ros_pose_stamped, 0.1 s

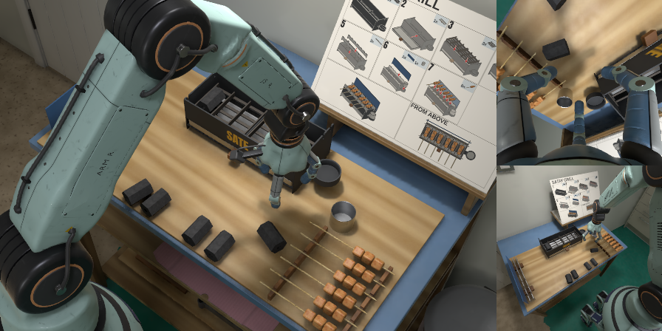R 427 -126 135, 3 3 -100, 94 33 4, 75, tips 0 -46 147, 39 23 146, -39 23 147. Base. Camera -260 -525 1242, 49 34 -80, 58 -82 0
pose: {position: {x: 0.4269, y: -0.1261, z: 0.1355}, orientation: {x: 0.580, y: 0.814, z: 0.022, w: 0.002}}
gripper: {position: 0.0751}
thumb: {thumb_x: 0.0000, thumb_y: -0.0459, thumb_z: 0.1466}
index: {index_x: 0.0393, index_y: 0.0229, index_z: 0.1464}
middle: {middle_x: -0.0391, middle_y: 0.0226, middle_z: 0.1467}
base: {forward: 0.0000, left: 0.0000, turn_left: 0.000}

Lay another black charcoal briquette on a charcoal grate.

pose: {position: {x: 0.4172, y: -0.1341, z: 0.1199}, orientation: {x: 0.544, y: 0.839, z: 0.022, w: 0.001}}
gripper: {position: 0.0769}
thumb: {thumb_x: 0.0000, thumb_y: -0.0466, thumb_z: 0.1466}
index: {index_x: 0.0403, index_y: 0.0233, index_z: 0.1462}
middle: {middle_x: -0.0402, middle_y: 0.0231, middle_z: 0.1466}
